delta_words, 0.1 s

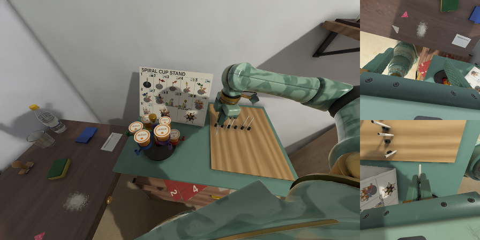R 177 396 345, 0 100 0, 12 0 -99, 5. L -472 230 72, 0 100 0, 11 0 99, 110. Base. Camera 577, 0 75 67, 100 0 0

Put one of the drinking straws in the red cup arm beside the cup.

R left 60 up 1 near 7 tipaway 0 open 2 L right 0 tipaway 0 B500500500
